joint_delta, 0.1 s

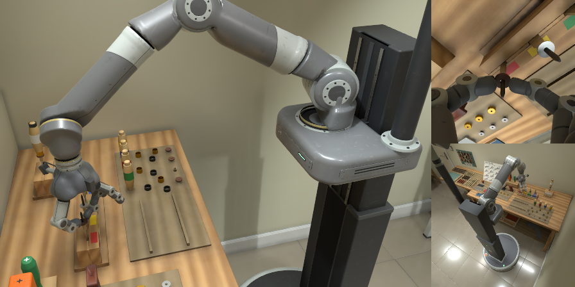R joints 15 56 20 78 -37 59 131, 711 -23 990, -1 1 -100, -73 -69 0, 15, tips 0 -21 158, 30 111 168, 0 18 160, -30 111 168. Torso joints 916. Base. Camera 631 819 1721, -26 -80 -54, -95 31 1

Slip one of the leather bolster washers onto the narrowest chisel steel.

R500500500500500500500496t500501500i500500500m500497499r500500500 B500500500
